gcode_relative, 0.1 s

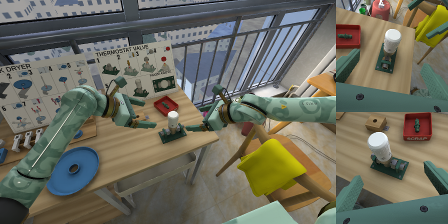R 462 -236 162, 57 46 -68, 63 -78 1, 105. L 504 -52 204, 12 -78 -61, -99 -15 -1, 105. Camera 149 -24 594, 64 -20 -74, -29 -96 0

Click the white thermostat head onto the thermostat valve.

M2
